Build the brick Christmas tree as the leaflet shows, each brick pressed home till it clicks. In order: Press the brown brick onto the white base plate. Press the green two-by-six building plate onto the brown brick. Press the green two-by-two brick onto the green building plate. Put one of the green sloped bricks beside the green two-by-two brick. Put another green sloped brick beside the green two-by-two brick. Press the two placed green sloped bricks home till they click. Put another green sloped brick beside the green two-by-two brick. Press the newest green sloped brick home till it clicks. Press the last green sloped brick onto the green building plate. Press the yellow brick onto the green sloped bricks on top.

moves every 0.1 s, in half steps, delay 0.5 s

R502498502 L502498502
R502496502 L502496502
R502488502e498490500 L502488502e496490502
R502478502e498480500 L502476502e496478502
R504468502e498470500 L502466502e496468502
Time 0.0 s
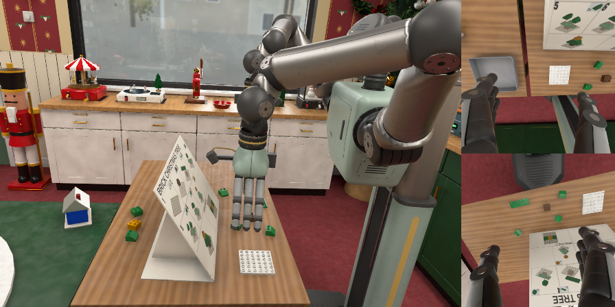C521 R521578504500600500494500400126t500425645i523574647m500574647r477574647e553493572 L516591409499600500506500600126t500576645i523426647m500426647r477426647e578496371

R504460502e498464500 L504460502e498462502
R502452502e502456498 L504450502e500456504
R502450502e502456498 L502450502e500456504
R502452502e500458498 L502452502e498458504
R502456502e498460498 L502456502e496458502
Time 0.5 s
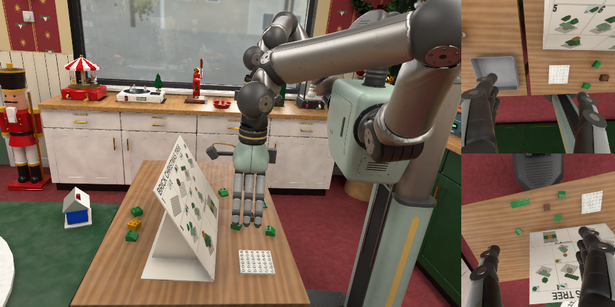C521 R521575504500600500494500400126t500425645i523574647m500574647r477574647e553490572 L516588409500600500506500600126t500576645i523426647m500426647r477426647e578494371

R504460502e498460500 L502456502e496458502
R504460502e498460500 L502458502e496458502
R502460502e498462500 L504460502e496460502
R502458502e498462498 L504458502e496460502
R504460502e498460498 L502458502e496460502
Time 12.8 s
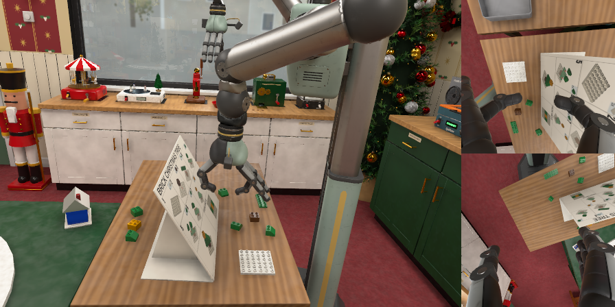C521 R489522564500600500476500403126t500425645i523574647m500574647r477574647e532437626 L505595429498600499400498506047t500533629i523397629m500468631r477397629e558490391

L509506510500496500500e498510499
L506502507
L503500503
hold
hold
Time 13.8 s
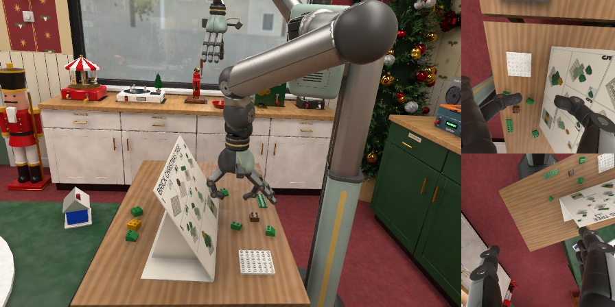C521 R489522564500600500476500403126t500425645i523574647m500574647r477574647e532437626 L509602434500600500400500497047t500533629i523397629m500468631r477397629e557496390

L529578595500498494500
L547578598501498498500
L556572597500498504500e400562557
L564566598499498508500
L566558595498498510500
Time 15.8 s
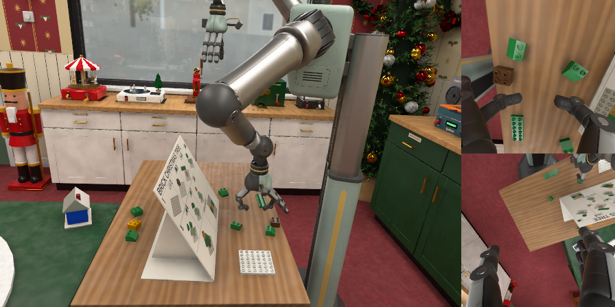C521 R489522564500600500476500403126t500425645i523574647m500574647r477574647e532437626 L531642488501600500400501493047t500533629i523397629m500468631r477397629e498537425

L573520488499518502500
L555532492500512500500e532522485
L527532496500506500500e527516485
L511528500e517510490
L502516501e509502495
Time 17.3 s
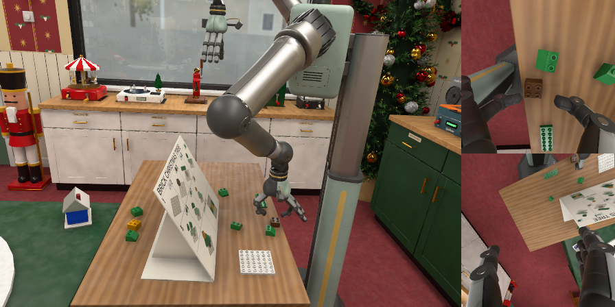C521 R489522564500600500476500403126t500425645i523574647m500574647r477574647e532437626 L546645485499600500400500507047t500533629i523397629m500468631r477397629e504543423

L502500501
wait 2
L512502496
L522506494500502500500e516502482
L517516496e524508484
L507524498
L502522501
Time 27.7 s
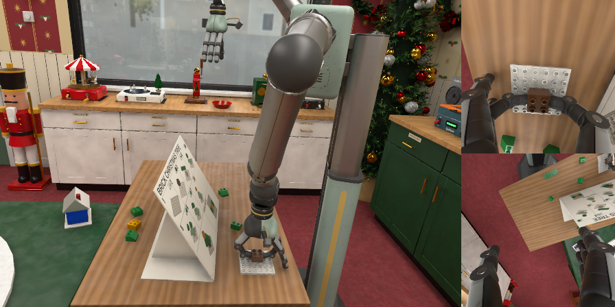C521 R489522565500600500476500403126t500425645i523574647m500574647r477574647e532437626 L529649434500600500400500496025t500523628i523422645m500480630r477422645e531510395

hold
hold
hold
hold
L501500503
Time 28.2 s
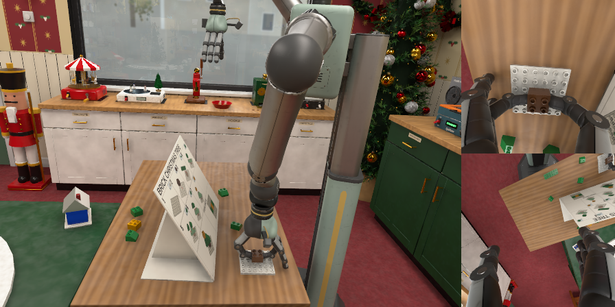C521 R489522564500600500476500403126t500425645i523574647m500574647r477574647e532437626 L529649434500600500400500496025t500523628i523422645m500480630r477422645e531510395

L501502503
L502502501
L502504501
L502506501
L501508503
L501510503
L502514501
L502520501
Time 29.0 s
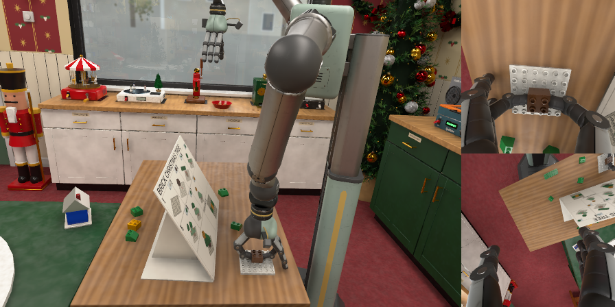C521 R489522564500600500476500403126t500425645i523574647m500574647r477574647e532437626 L528649434500600500400500496025t500523628i523422645m500480630r477422645e530510395

L502522501
L502524501
L504524501
L504524501
hold
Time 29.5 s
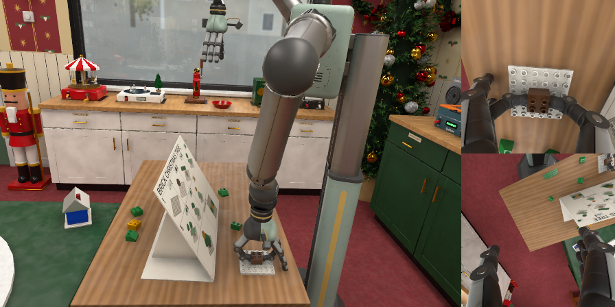C521 R489522565500600500476500403126t500425645i523574647m500574647r477574647e532437626 L528651434501600500400501496025t500523628i523421645m500480630r477421645e529512395

Lm500525487
L504522501t500489496m500520491
L504510501t500496499i500501500m500508498r500501500
L504500501t500501500i500500501m500501500r500500501
L504498501i500499500m500499500r500499500
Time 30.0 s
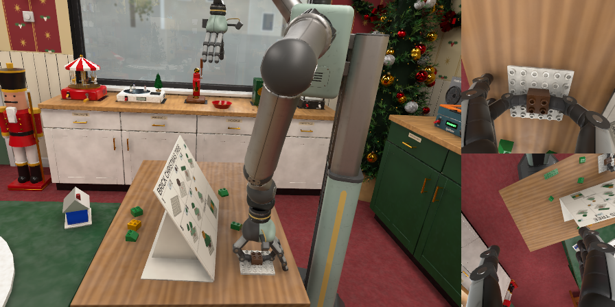C521 R489522565500600500476500403126t500425645i523574647m500574647r477574647e532437626 L528651434503600500400503496026t500523627i523421644m500479629r477421644e529512396

L504498501t500501500i500501500
L504498501500498504500t500501500i500501500r500499499
L504496501t500503500m500498500r500500499
L502492501t500508500i500493496m500492500r500495497
L502486501t500510502i500487492m500490501r500486492
L502480501t500507502i500486491m500493501r500486492
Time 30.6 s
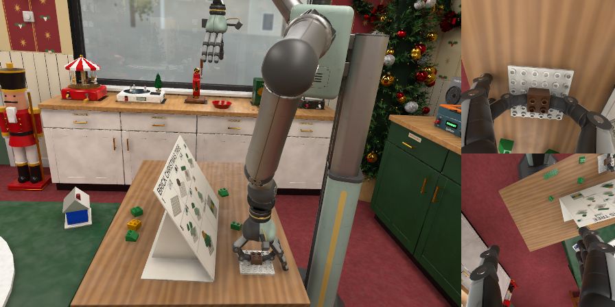C521 R488522564500600500476500403126t500425645i523574647m500574647r477574647e532437626 L528651434502600500400502496029t500524627i523420644m500478630r477420644e529512395

L503474503500502500500t500503501i500488492r500487491
L506468513500514500500i500492495r500490492
L506466528501528498500i500494496r500492494
L509464549500548494500i500495496r500495496
L512466569501562492500i500496497
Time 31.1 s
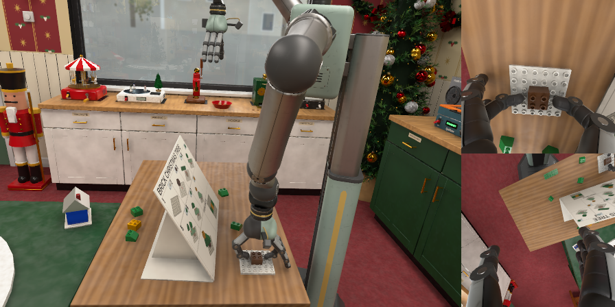C521 R489522564500600500476500403126t500425645i523574647m500574647r477574647e532437626 L528649434500600500400500496044t500532628i523412639m500470630r477411639e530510395

L510472577504568491500i500497497
L508478578504570491500r500498498e450540523
L504484577506570491500e440542528
L500488575507570492500i500496497e434546536
L503490574507570494500i500496496e431548544
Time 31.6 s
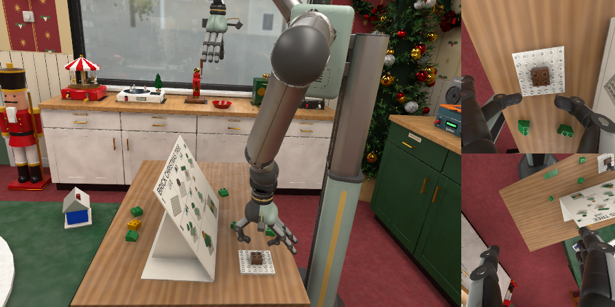C521 R489522564500600500476500403126t500425645i523574647m500574647r477574647e532437626 L530640442503600500403503523047t500533628i523400631m500468631r477398630e532507394

L500492575508572497500e430550552
L499496573510572497500i500496497r500497497e432546557
L501498574509572499500e430544563
L501498574509570499500i500497497
L501500574509572499500
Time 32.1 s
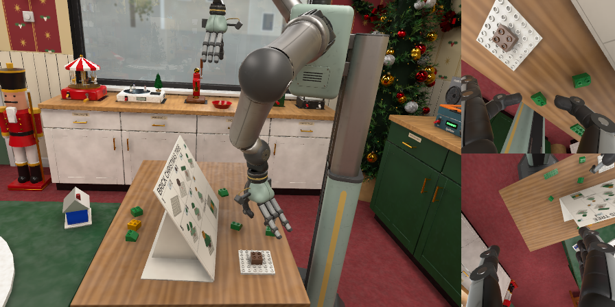C521 R488522564500600500476500403126t500425645i523574647m500574647r477574647e532437626 L531635463512599500439507579047t500533628i523400632m500468631r477400631e519517400

L499502573510572502500
L504502572509572504500
L507506574509570506500
L510508573508570507500e455532603
L516512573508570507500
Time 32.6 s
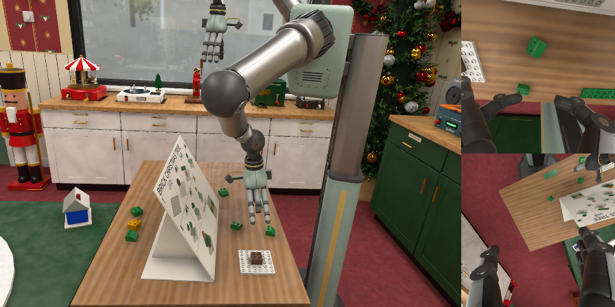C521 R489522564500600500476500403126t500425645i523574647m500574647r477574647e532437626 L530635483514599500503499600047t500533628i523397629m500468631r477400631e501529417

L520518575505570509500
L527522573503568510500
L530526572503566510500
L530526559503560508500
L528524543502552507500
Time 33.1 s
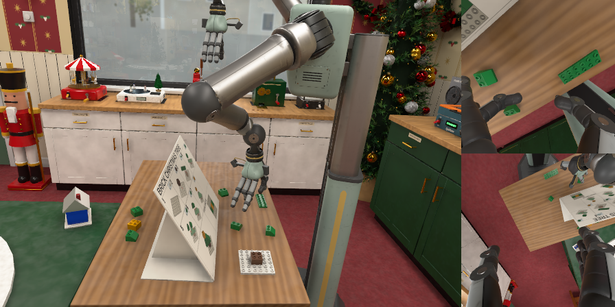C521 R489522565500600500476500403126t500425645i523574647m500574647r477574647e532437626 L532637505508600501571494570047t500533628i523397629m500468631r477400631e485541447

L518516524500536504500
L509510510501522503500
L501504503502510501500
hold
hold
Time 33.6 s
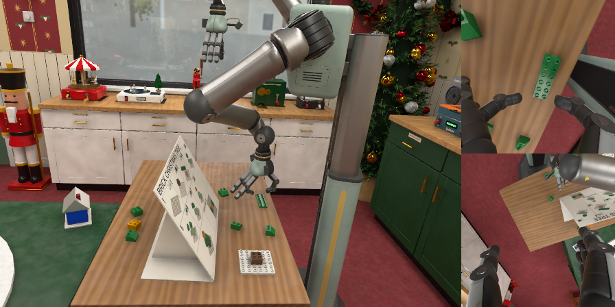C521 R489522565500600500476500403126t500425645i523574647m500574647r477574647e532437626 L538643521501600500597499523047t500533628i523397629m500468631r477400631e484549472

hold
L505508504
L505518509
L506526507500502500500
L503530503
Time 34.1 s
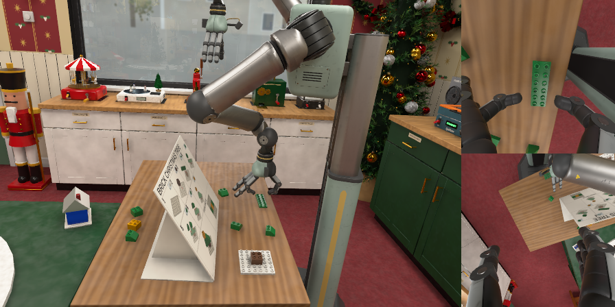C521 R489522565500600500476500403126t500425645i523574647m500574647r477574647e532437626 L540645524500600500600500508047t500533628i523397629m500468631r477400631e485551478

L502528501
L502522501
L503514499
hold
L503502499r500498498
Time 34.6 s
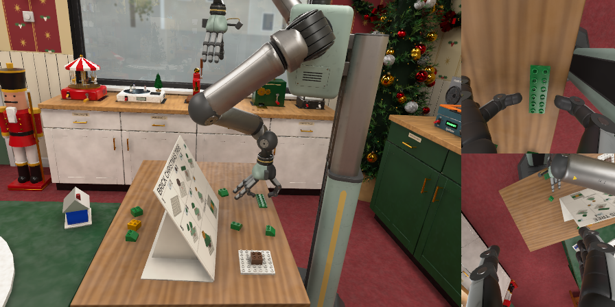C521 R489522565500600500476500403126t500425645i523574647m500574647r477574647e532437626 L540650525500600500600500507047t500533628i523397629m500468631r477400631e487553479

Lr500497497
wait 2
Lt500497501m500503501
Lt500494501m500507501r500498498
Lt500491501m500510501
Lt500489500m500512500
Lt500489500m500510500
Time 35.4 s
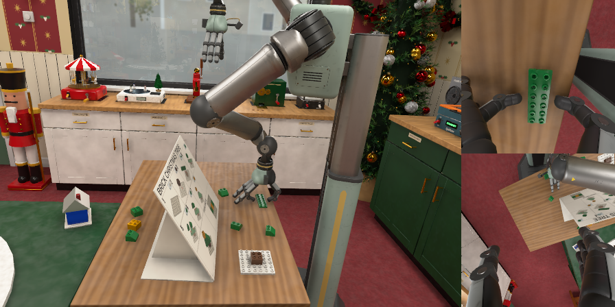C521 R489522565500600500476500403126t500425645i523574647m500574647r477574647e532437626 L540654525499600500600501507047t500533628i523397629m500468630r477400631e488554478

Lt500497498i500502502m500506497r500499499
Lt500494496i500506505m500512493r500502502
Lt500492495m500516491r500505504
L503500499t500493497i500506505m500511495r500507505
L503496499t500490496i500506505m500514494r500507506
L503488499500498500500i500506505m500515494
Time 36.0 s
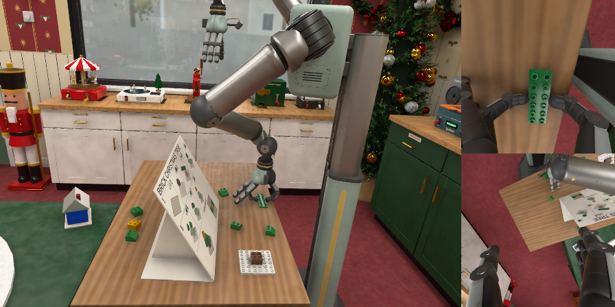C521 R489522565500600500476500403126t500425645i523574647m500574647r477574647e532437626 L540654525500600500600500507027t500524629i523397629m500479630r477400631e488554478

L500482496501494498500t500489495i500506505m500516493r500506505
L496470488500482496500t500488494i500507505m500517492r500506504
L488454476498468493500t500487494m500518491
L481444460499454491500t500486493i500503502m500519490
L476440447498444488500i500504502m500520490r500504503
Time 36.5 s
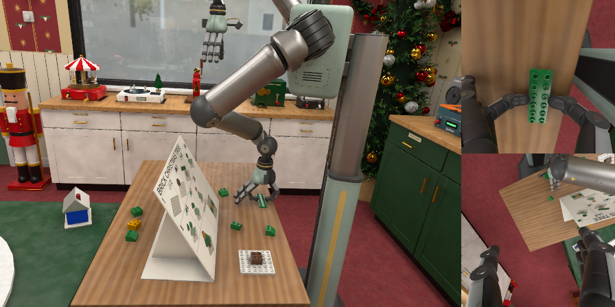C521 R489522565500600500476500403126t500425645i523574647m500574647r477574647e532437626 L540654525499600500600501507025t500524628i523402633m500480629r477402633e488554479

L476446437495436485500i500504502r500506503
L481458433493434484500i500504502m500520489r500504502
L486470432492434486500i500505503r500501500
L488478431490432487500i500505503r500503501
L491484430489432489500i500504502r500505502
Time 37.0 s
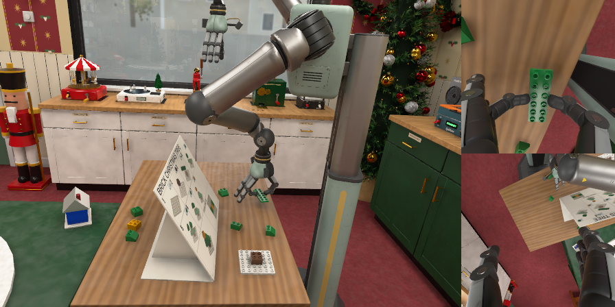C521 R489522565500600500476500403126t500425645i523574647m500574647r477574647e532437626 L538644520504600500595496530025t500523629i523411640m500480630r477411639e485550470

L493488431488432491500
L496494429485432494500r500505502
L497498430484432496500i500501500
L499500431486432499500
L499500431485432500500i500502501
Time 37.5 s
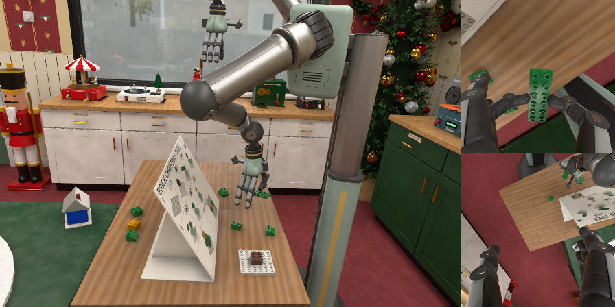C521 R489522565500600500476500403126t500425645i523574647m500574647r477574647e532437626 L532633502516599501558490580025t500523629i523417643m500481631r477416642e487538440

L500502429485432500500
L500502429486432503500
L501504427487432506500
L501504425488432508500
L500504423487432510500
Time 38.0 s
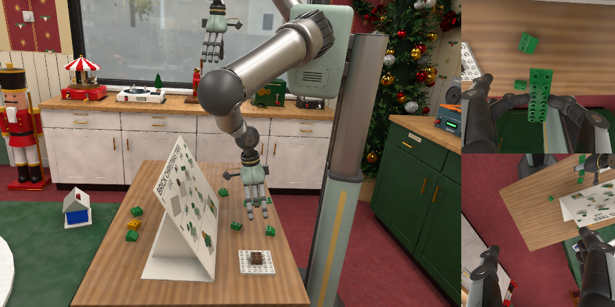C521 R489522564500600500476500403126t500425645i523574647m500574647r477574647e532437626 L531632482521598501496500600025t500523629i523420644m500480631r477422645e501528416

L498504422489432513500
L498504422490434513500
L499506420494436515500
L500514425495436513500
L499526437497442512500
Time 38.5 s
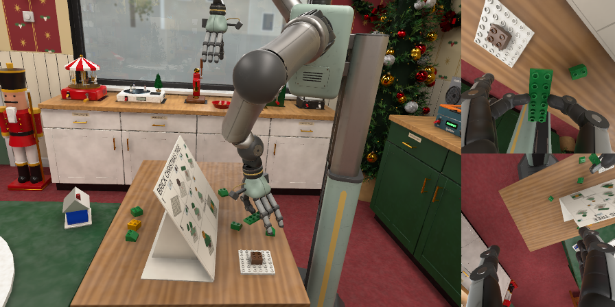C521 R489522564500600500476500403126t500425645i523574647m500574647r477574647e532437626 L530633462517599501436510576024t500523629i523422645m500481631r477423645e519516400

L500532457499456508500
L500532478499472504500
L502524494499484502500
hold
hold
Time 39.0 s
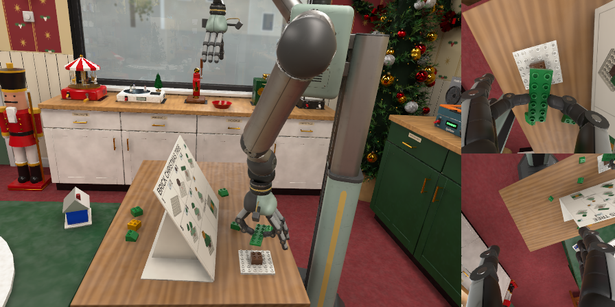C521 R489522564500600500476500403126t500425645i523574647m500574647r477574647e532437626 L529635440504600500403504523024t500523629i523422645m500481631r477423645e535503393

hold
hold
hold
hold
hold
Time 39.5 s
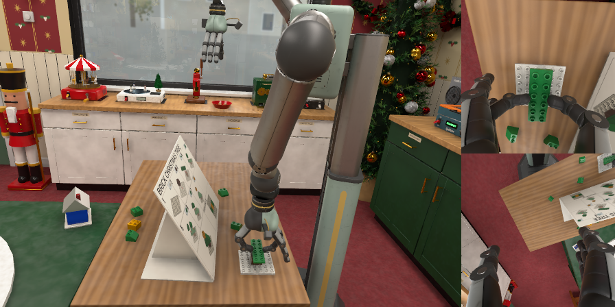C521 R488522564500600500476500403126t500425645i523574647m500574647r477574647e532437626 L529643433500600500400500498024t500523629i523422645m500481631r477423645e534504393

L501500503500498500500
hold
hold
L501504503499496502500
L500508504
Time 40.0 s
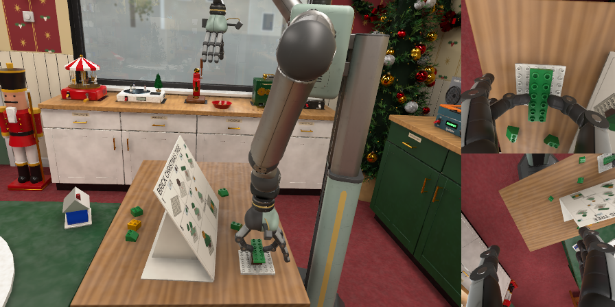C521 R489522564500600500476500403126t500425645i523574647m500574647r477574647e532437626 L529642433500600500400500498024t500523629i523422645m500481631r477423645e535504393

L501512503
L502512501
L504508501
L502506501
L502508501
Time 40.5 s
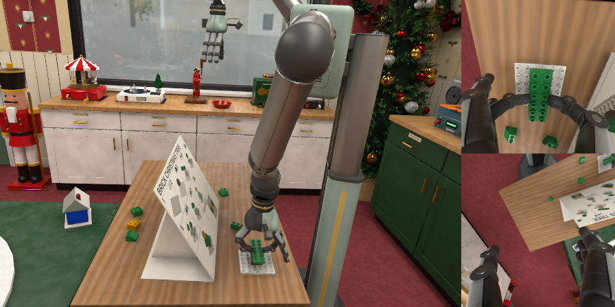C521 R489522564500600500476500403126t500425645i523574647m500574647r477574647e532437626 L528644434500600500400500495024t500523629i523422645m500481631r477423645e534506393

L502514501
L502518501
L502518501
L502522501
hold
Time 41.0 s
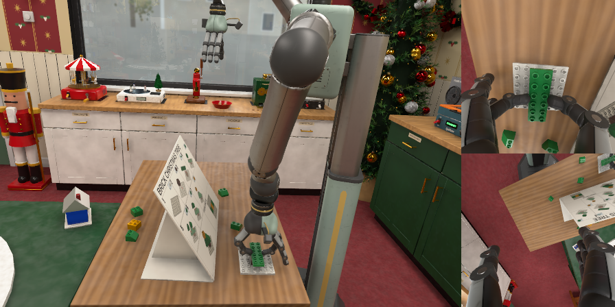C521 R489522565500600500476500403126t500425645i523574647m500574647r477574647e532437626 L528646434500600500400500495025t500523629i523422645m500480630r477423645e532507394

L504518500
hold
hold
L503506499t500493499m500512497
L503500499t500499500m500502500
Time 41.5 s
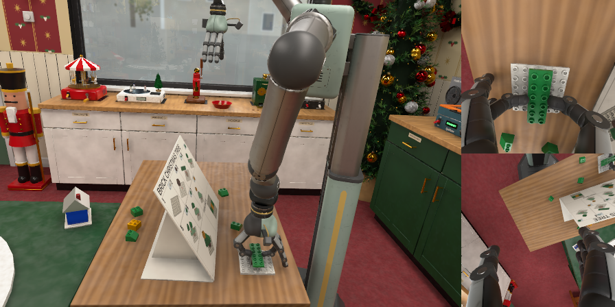C521 R489522565500600500476500403126t500425645i523574647m500574647r477574647e532437626 L528648434499600500400499495026t500523627i523422645m500479629r477423645e531509394

L503500499t500501500m500501500
Lm500499500
L504498501t500501500
L504496501t500501500
L502492501t500505501i500498499m500496500r500498499
L502486501t500510502i500487493m500490501r500488494
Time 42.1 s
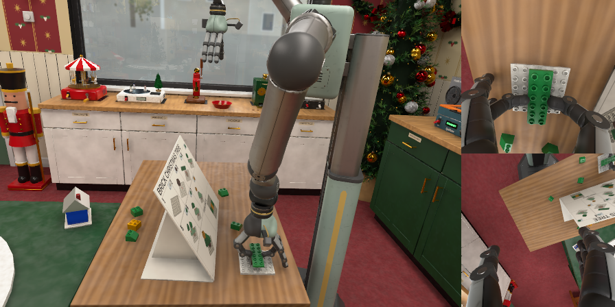C521 R489522564500600500476500403126t500425645i523574647m500574647r477574647e532437626 L528648434500600500400500495026t500523627i523422645m500479628r477423645e531509394

L501478503i500486492r500486492
L500472500500498500500t500506501i500486492m500494501r500483490
L492458488500496500500t500502501i500488492m500497501r500486490
Re497500497 L479444472499494502500i500490492m500499501r500489492e548452487
L457444440499488502500
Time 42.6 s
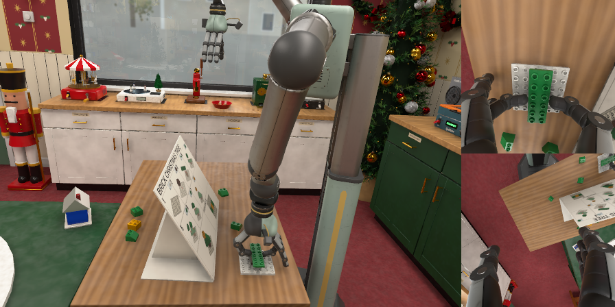C521 R489522564500600500476500403126t500425645i523574647m500574647r477574647e532437626 L528647434500600500400500495032t500526627i523421645m500477629r477422644e532509394

L435452414499482502500i500496496
L426466400499482502500i500497498r500499499
L415474398499482504500
L412480401499480504500i500496496
L410484407499478504500
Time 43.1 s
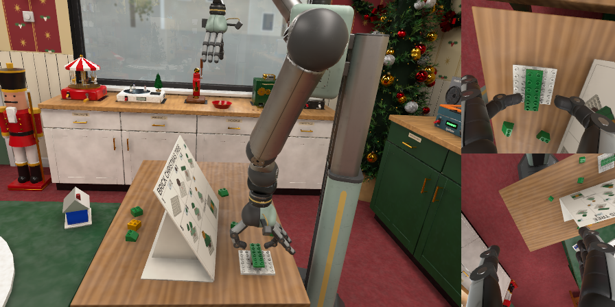C521 R488522565500600500476500403126t500425645i523574647m500574647r477574647e532437626 L525636429499600500400499492047t500533629i523402633m500468630r477399631e539500392

L406482411498476506500
L405482420498476506500
L399478428499472504500
L392476440499468504500
L391474455499464504500
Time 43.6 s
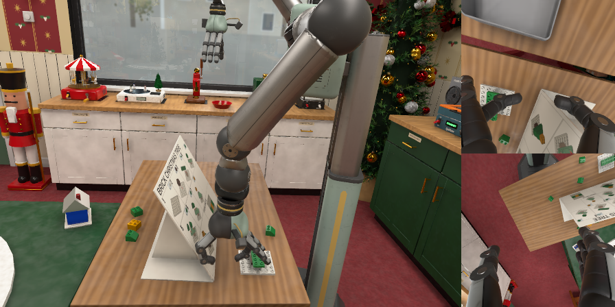C521 R488522564500600500476500403126t500425645i523574647m500574647r477574647e532437626 L502628402497600499404496473047t500533629i523399631m500468630r477398629e546493391

L388472469500460504500
L385470487500458504500
L385470502501456503500
L389470519502454501500e403530550
L394470536502454501500e402524558
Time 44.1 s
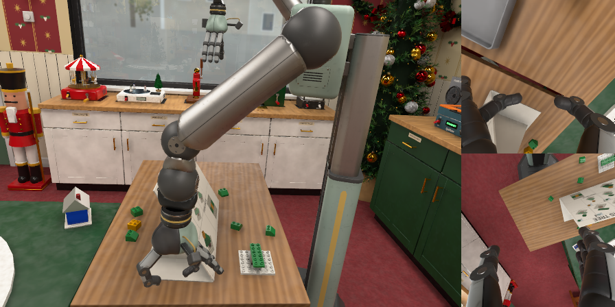C521 R489522564500600500476500403126t500425645i523574647m500574647r477574647e532437626 L474623381493600497415493448047t500533629i523398629m500468630r477397629e536499393

L399472559502454501500
L418482582503454497500
L437488600501460496500
L458494612501466496500
L475500619501470496500
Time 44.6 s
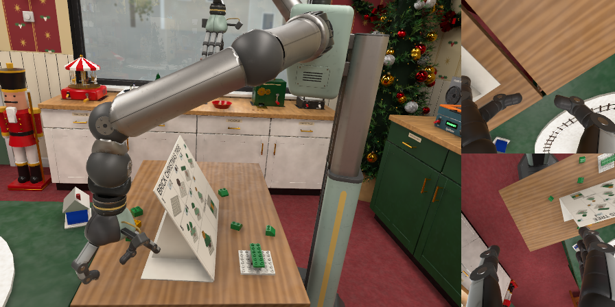C521 R488522564500600500476500403126t500425645i523574647m500574647r477574647e532437626 L443615381492600497443493418047t500533629i523398629m500468630r477397629e514509401

L487504622503474497500
L495508627503478497500
L500510625501480496500
L504510611501480496500
L506510593503482497500
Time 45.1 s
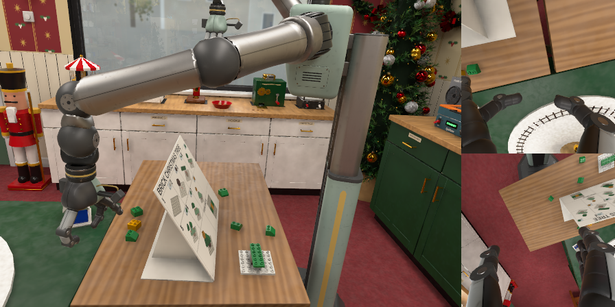C521 R488522565500600500476500403126t500425645i523574647m500574647r477574647e532437626 L424612406496600498478497403047t500533629i523398629m500468630r477397629e496513415

L507510563503486499500
L508506535500490500500
L504502517500494500500
L503500508
L503498503
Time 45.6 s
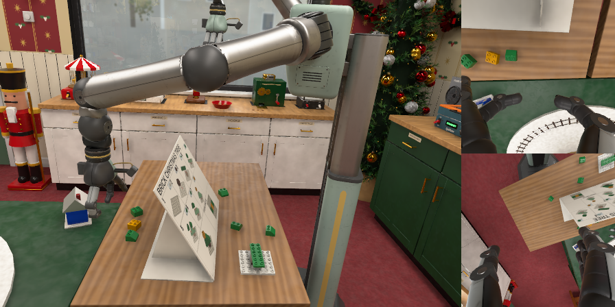C521 R488522565500600500476500403126t500425645i523574647m500574647r477574647e532437626 L422615438499600499498499400047t500533629i523398629m500468630r477397629e490517423

hold
hold
hold
hold
L504496501
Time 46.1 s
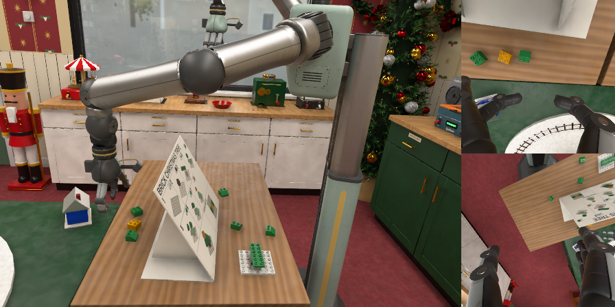C521 R489522564500600500476500403126t500425645i523574647m500574647r477574647e532437626 L423617445500600500505500400047t500533629i523398629m500468630r477397629e489520426

hold
L504496501
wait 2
L504480506
L504470517500496500500e495484502
L506488545500488500500
L512518573500478500500
L514540585500468500500
L511548586500462500500
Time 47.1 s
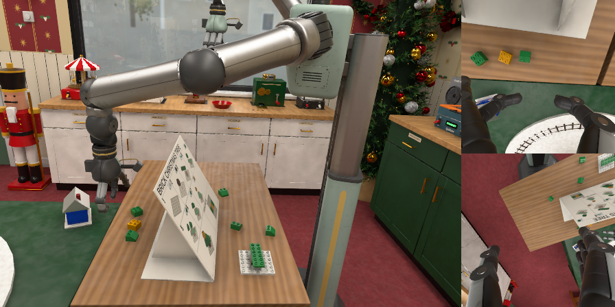C521 R489522564500600500476500403126t500425645i523574647m500574647r477574647e532437626 L423617445500600500505500400047t500533629i523398629m500468630r477397629e489520425

L513550587500456500500
L513550582500454500500
L513552587500458500500
L514556589500462500500
L512558580499470502500
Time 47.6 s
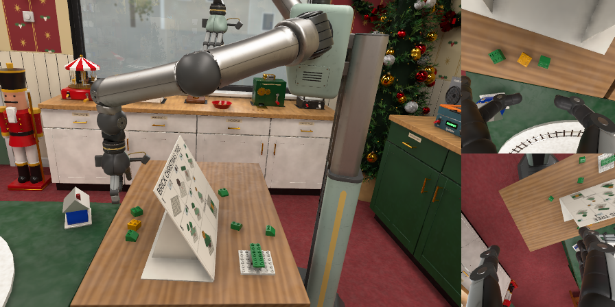C521 R489522565500600500476500403126t500425645i523574647m500574647r477574647e532437626 L425620461500600500524500403047t500533629i523398629m500468630r477397629e486521429

L509556559499480502500
L506546535502490501500
L505532515
L503516503
L502504501
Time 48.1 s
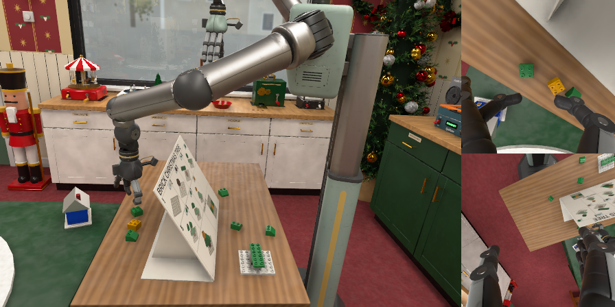C521 R489522564500600500476500403126t500425645i523574647m500574647r477574647e532437626 L427635484501600500560499420047t500533629i523398629m500468630r477397629e482533444

hold
hold
hold
L504504501
L504512501497500501500
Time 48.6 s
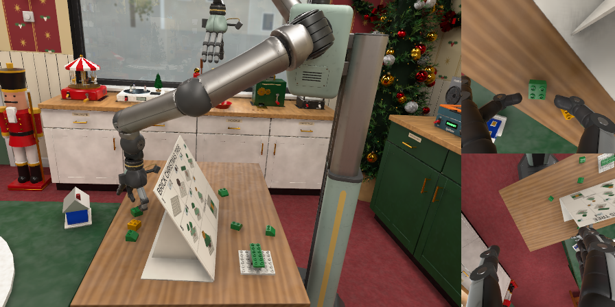C521 R489522564500600500476500403126t500425645i523574647m500574647r477574647e532437626 L428645490500600500565500424047t500533629i523398629m500468630r477397629e482539453

L504518501
L501522503
L502520501
L504514500
L504508501
hold
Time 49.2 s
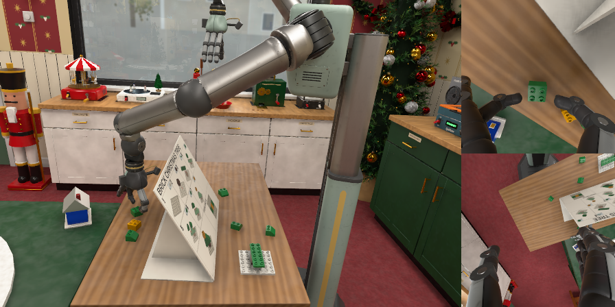C521 R489522564500600500476500403126t500425645i523574647m500574647r477574647e532437626 L428647491500600499565500424047t500533629i523398629m500468630r477397629e482540454

L502498501
hold
hold
hold
Lt500498500m500503500
